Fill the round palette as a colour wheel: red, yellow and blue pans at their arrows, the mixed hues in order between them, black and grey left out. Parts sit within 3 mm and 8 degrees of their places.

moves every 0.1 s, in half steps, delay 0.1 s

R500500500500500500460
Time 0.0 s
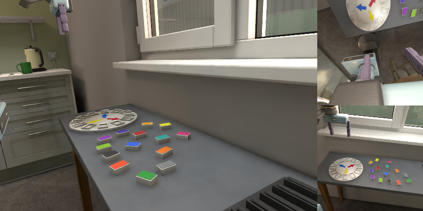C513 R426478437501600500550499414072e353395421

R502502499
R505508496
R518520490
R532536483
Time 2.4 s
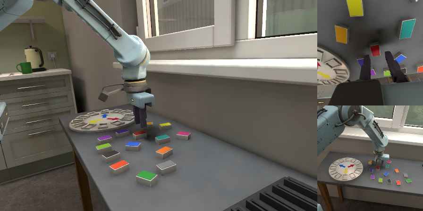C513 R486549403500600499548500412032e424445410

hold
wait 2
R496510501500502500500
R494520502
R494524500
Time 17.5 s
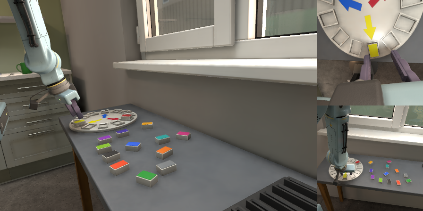C513 R430546430524594522569499428044e402420401

R565500437492478507500
R571502429491478510500
R574502426489478510500
R577500427488476508500
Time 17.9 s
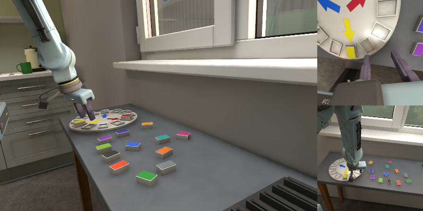C513 R444546416515597519579499439044e404424392

R575500428488476508500
R573502429487476506500
R575506428487476506500e530540488
R576510425486478507500e535546490
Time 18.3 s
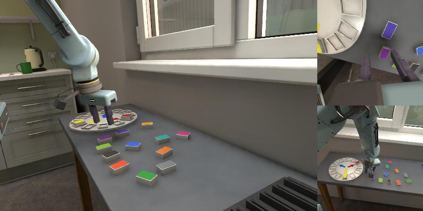C513 R460546400507599511589499454044e409432386

R577514427485476505500e538554487
R566516435489478504500
R551518451491484503500
R535516467492490501500
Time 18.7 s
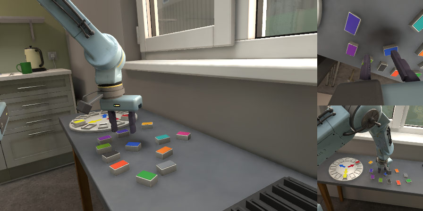C513 R475549385501600503595500470044e416443383

R518512483
R506506494
R501502497500500500500
hold
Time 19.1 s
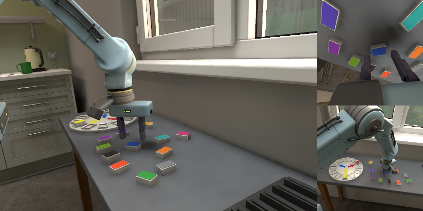C513 R478551382501600500596499473044e418446383

hold
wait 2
R500508500
R499518498497498499500
R499522498
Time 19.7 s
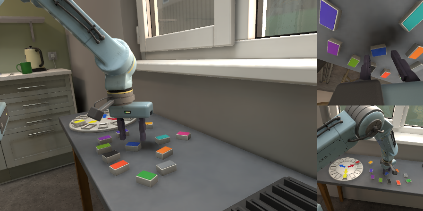C513 R478553382501600499596499473044e418447383

R500520500500500500500
R502514499
R504508499
R504504499
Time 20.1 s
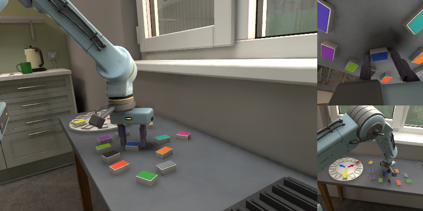C513 R479556382501600499596499473044e419449383

R502502499
hold
hold
R500500500500500500489
hold
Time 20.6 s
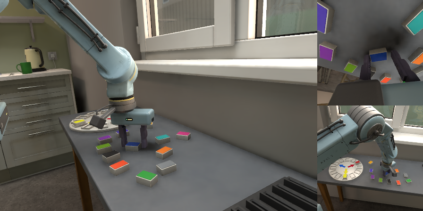C513 R479557381501600499596499473044e419449383

hold
hold
R500490500500500500496
R500472500
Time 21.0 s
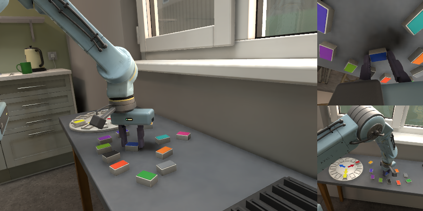C513 R479556381501600499596499473035e419449383

R499458503
R497456510500502500500
R489462525500508500500
R482474546500516500500
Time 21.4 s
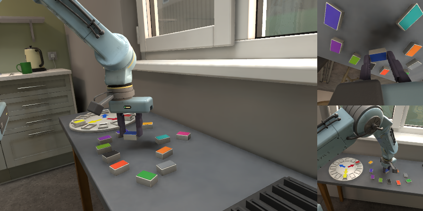C513 R478547384501600499596499471035e416442385

R473486569500524500500
R465496588501530502500
R460498600499532503500
R461498602498534501500
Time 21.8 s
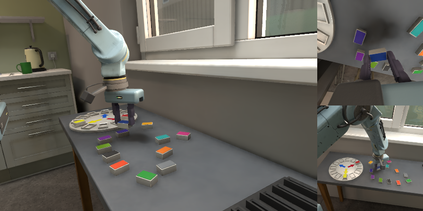C513 R471545402501600499588499452035e415435397

R461500602500534500500
R459500601500534500500
R460500600500534500500
R461500602501534502500
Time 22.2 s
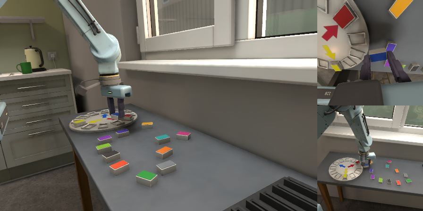C513 R462545424501600499572499431035e413430415

R460500600501534502500
R459500603500536500500
R460500600498534501500
R460502600500534500500
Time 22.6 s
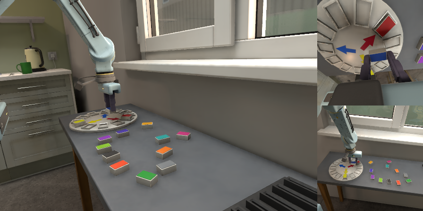C513 R454545446500600499552499414035e410427432

R461506602500534500500
R460508600500534500500
R464508593500530500500
R472508571500524500500
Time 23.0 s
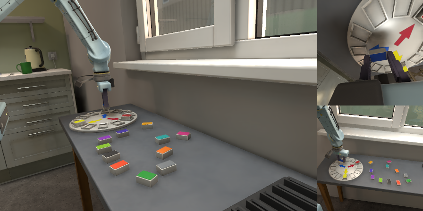C513 R445547468500600499529499404035e405428449

R484508546500516500500
R491506524500508500500
R497502510
R499502503501502502500
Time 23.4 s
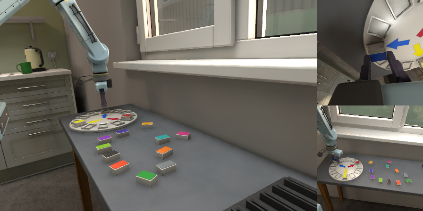C513 R443548475500600499522499402035e403429455

hold
R499500498500500500500
hold
hold
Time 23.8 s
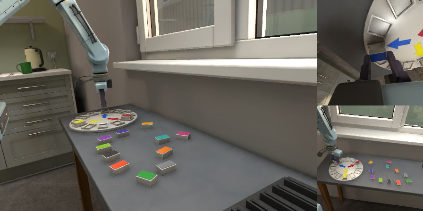C513 R443548475500600500521500402035e403429455

hold
R502510499499500498500
R502518499501502497500
R500520500
R500516500
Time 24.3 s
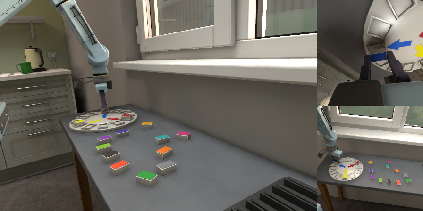C513 R443551475501600500520500402035e405431456

R501512502
R501510502
R500508500
hold
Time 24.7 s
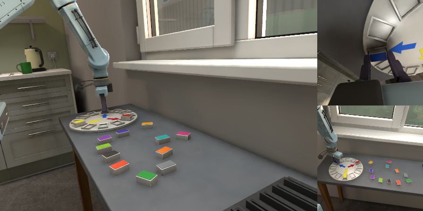C513 R443553475501600500520500402035e406432456

hold
hold
R500500500500500500510
R500500500500500500507
hold
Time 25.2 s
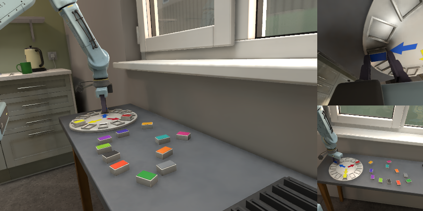C513 R443554475501600500520500402038e406432456

hold
R500494500
R499482503
R500472500
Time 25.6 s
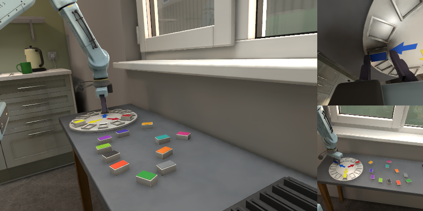C513 R443553475501600500520500402042e405431456

R502470493500498500500
R509474476500496500500
R514482455500494500500
R520490430500492500500
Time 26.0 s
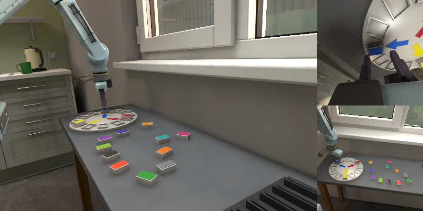C513 R444547471501600500522500402042e404427451

R526494409500488500500
R529498399500486500500
R528500397500488500500
R529500395500488500500
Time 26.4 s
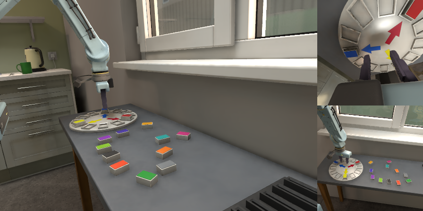C513 R450546452501600500531500405042e408426436

R529500395500486500500
R531500394500486500500
R530500397500488500500
R529500395500488500500
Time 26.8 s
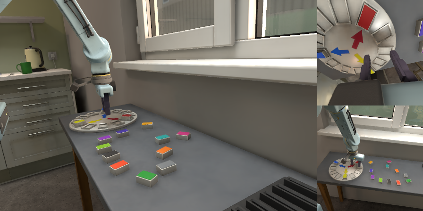C513 R456546429501600500540500408042e411427420

R529500395500486500500
R529500395500486500500
R530500397500488500500
R531500394500488500500
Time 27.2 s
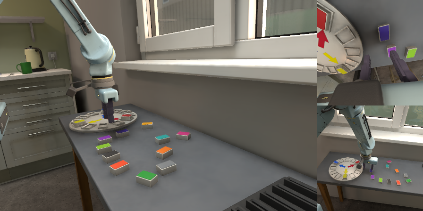C513 R462546406501600500549500413042e413430403

R530500397499488498500
R528502397499488498500
R529506395500486500500
R531510394500486500500
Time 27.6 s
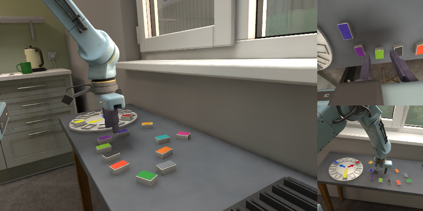C513 R469546383501600500557499418042e413436388

R531514399500488500500
R526516409500490500500
R520518428499492498500
R513516451499494498500
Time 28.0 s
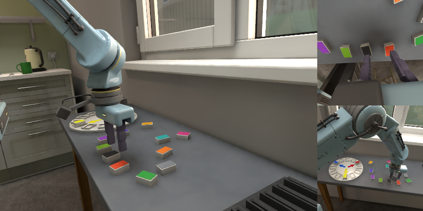C513 R475549362500600500564500423042e414446377

R508512474500496500500
R503506490
R502502499
hold
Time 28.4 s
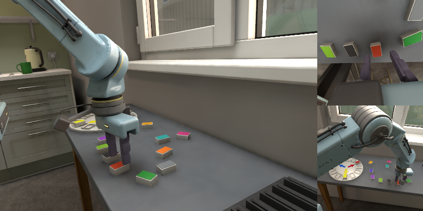C513 R476551357501600500566499425042e415449375

hold
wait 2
R500508500498500501490
R499518498
R502522499
